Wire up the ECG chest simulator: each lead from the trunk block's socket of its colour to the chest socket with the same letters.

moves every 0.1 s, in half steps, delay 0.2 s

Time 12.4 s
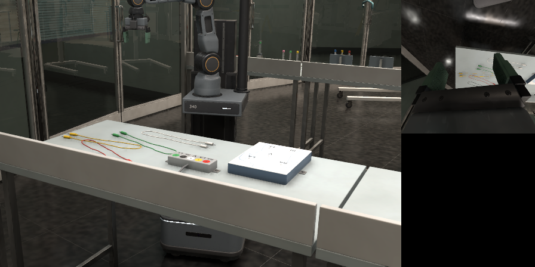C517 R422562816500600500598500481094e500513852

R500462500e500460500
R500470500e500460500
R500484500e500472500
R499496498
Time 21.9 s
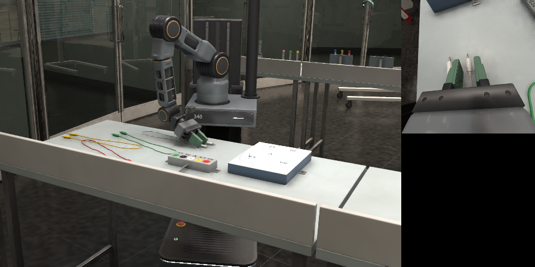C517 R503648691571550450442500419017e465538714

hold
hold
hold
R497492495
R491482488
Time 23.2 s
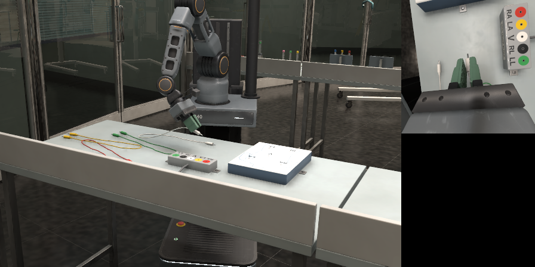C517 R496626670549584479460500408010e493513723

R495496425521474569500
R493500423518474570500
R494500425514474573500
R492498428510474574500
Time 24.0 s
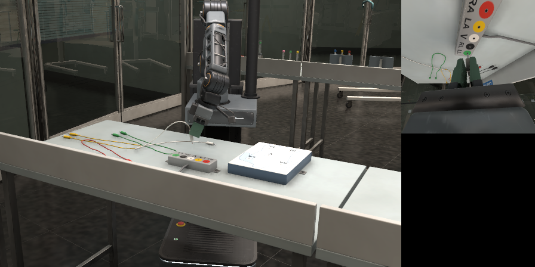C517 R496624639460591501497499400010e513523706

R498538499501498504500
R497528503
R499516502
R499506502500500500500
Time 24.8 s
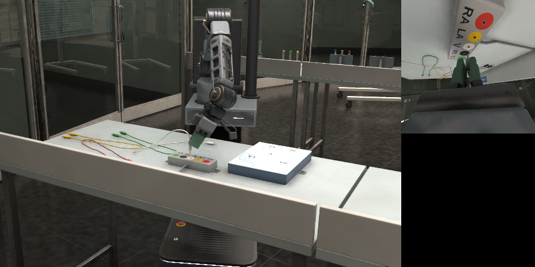C517 R495632637450587499501500400010e516530700

R503510495
R505510497
R505510497
R503510497
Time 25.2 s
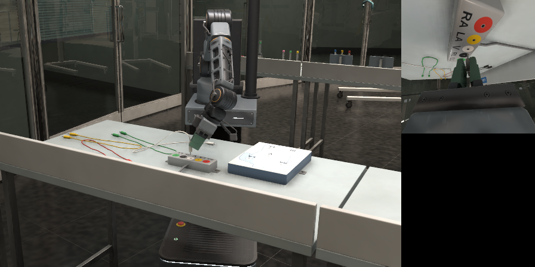C517 R495634637450587499501500400011e516532699

R500510498
R500510500
R500510500
R500508500
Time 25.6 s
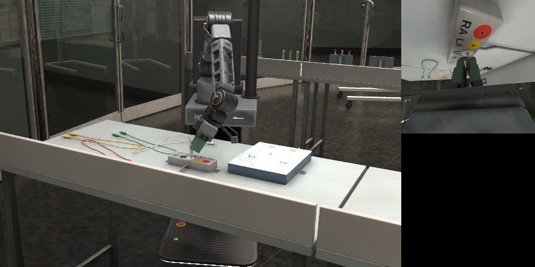C517 R496636636450587499501500400011e516533698

hold
hold
R500512500
R500520500
R500524500
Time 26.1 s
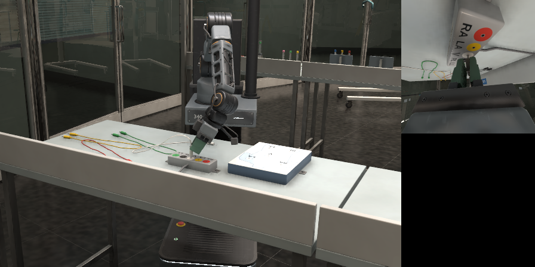C517 R496637636450587499501500400011e516534697

R500526500
R500530500
R500530500
hold
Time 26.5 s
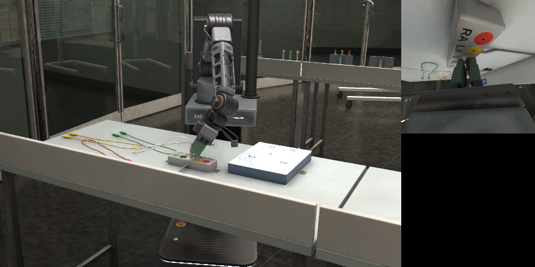C517 R496639636449586499501499400011e517535696

hold
R500514500
R500504502
R500498502
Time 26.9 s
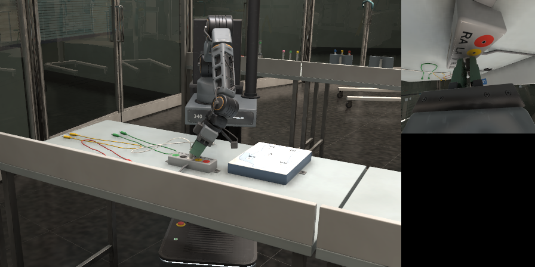C517 R496640636448586499501499400011e517536696

R500494502
hold
hold
R500500500
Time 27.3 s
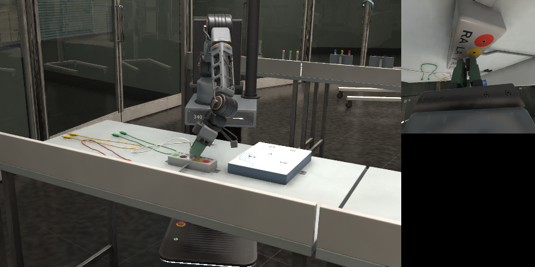C517 R496640636451587499501500400011e516535696

hold
hold
hold
R500500502500500500510
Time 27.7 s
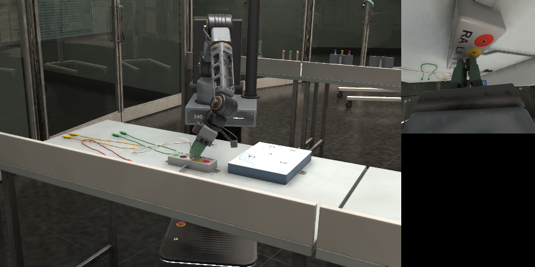C517 R496640636450587499501500400011e516535696

R500500502500500500508
hold
hold
hold
hold
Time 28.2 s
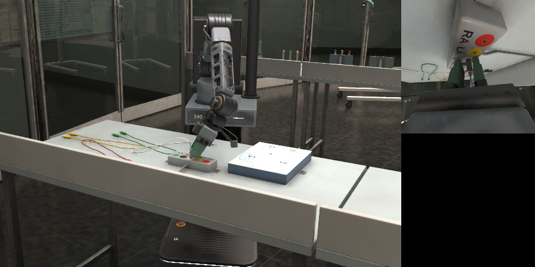C517 R496640636450587499501500400020e516535696

R502496500
R508486500
R519470501
R533452506501502496500
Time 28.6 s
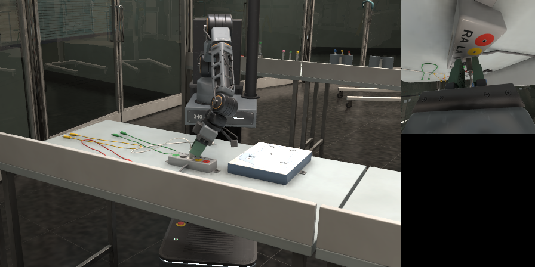C517 R496639636450587499501500400019e516535696

R538444519500504484500
R529450540500506467500
R518464562499510449500
R508482581497514433500
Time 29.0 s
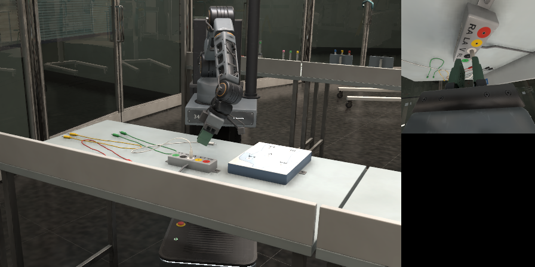C517 R503629639458591500499500400019e518528702

R503494592495516425507
R500498597493516423500
R498498598489516424500
R496498600486518421500
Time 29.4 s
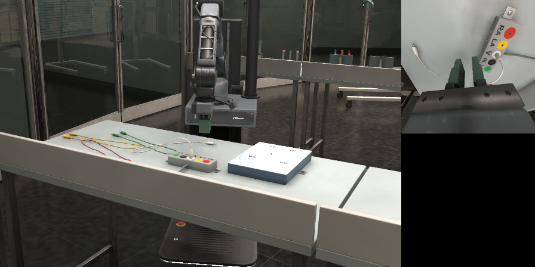C517 R505625657507600500489500401019e509515716

R496500600484518420500
R497510594480518422500
R501522584480516431500
R508542574485512448500
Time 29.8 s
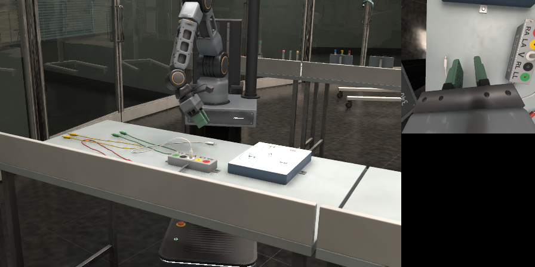C517 R504625679560579485476500403026e496511725

R516560564489508466500
R523568552494504483500
R525564541499500494500
R519544528
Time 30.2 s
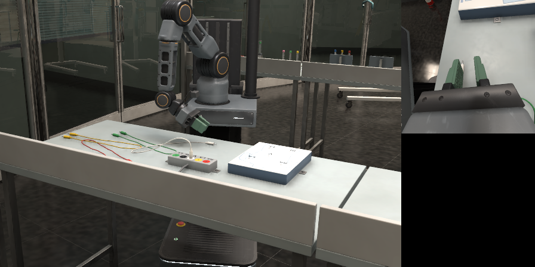C517 R507637696582550471467500406026e472527718

R510522516
hold
R500502502
hold
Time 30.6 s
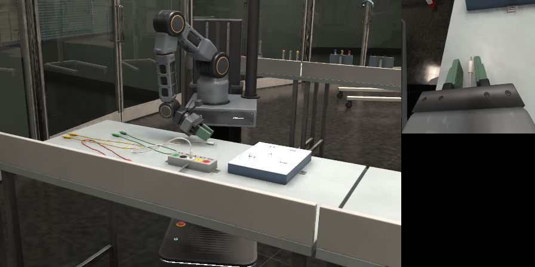C517 R510643701582550472468500405026e469533715

hold
R503512497500506500500
R505522497500510500500
R503524497500508500500
R502520500
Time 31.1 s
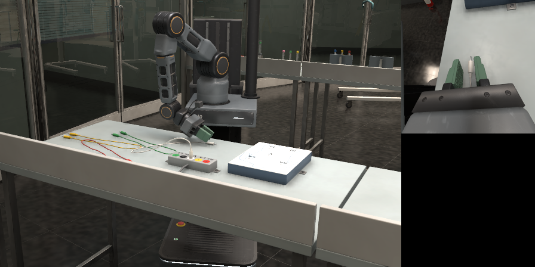C517 R510645700581550470465500406026e468534714

R500512500
hold
R500506500500500502474
hold
hold
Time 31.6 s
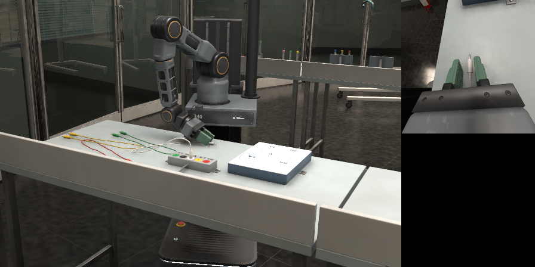C517 R510648700581550468463500407025e466538712

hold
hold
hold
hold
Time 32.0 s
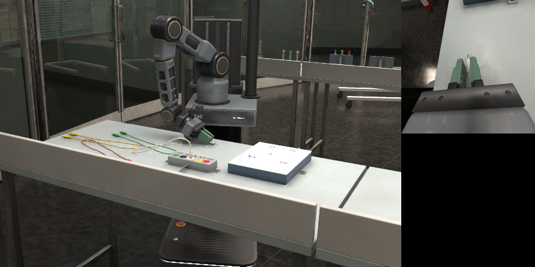C517 R511648701581550468463501407011e466538713

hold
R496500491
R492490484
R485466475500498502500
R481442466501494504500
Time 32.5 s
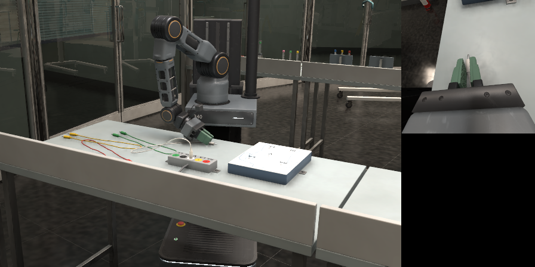C517 R510648700580550468463500407011e466538713

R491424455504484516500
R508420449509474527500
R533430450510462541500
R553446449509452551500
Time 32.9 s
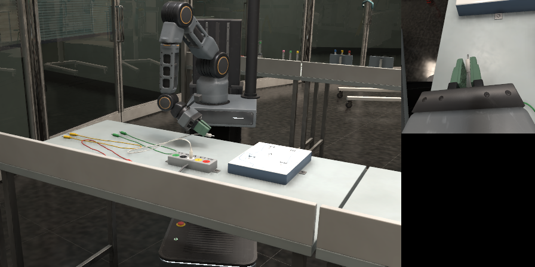C517 R508632689577561479474500403012e483520719

R569464446504448557500
R576480442498448558500
R581492436490446560500
R584500431484446560500
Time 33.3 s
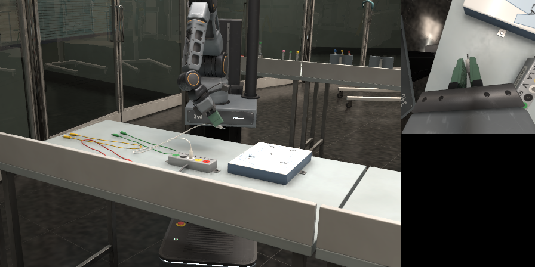C517 R522623677547588506513500401010e506510724

R587502429479446557500
R587502427472446554500
R584500425466444552500
R580498426461444549500
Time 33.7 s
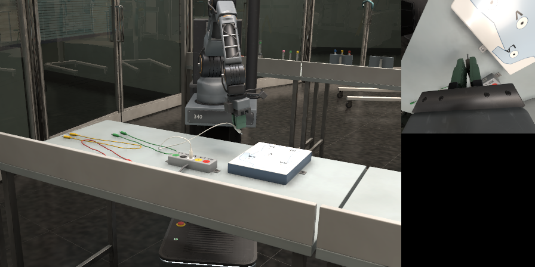C517 R539623664507600504548500412010e519512721

R568498435459448543500
R557500447459454535500
R538508464469466522500
R521520478480478511500
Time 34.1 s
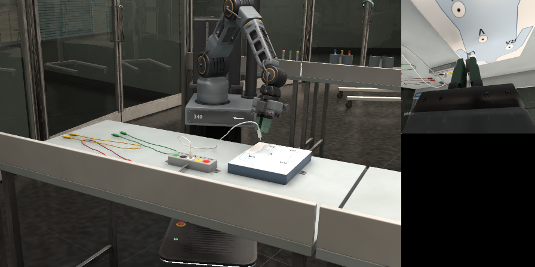C517 R557623649478593471579500439010e535518718

R506532490491490506500
R499538496
R498530499500500500500
R496516501
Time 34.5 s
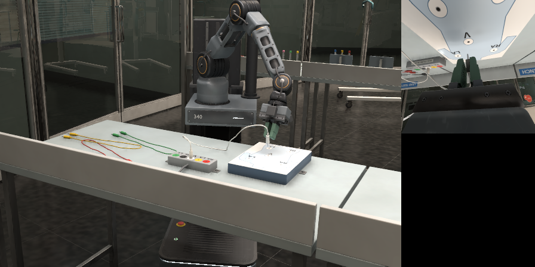C517 R561628644475587456587500451010e541522716

R497508503
hold
hold
hold
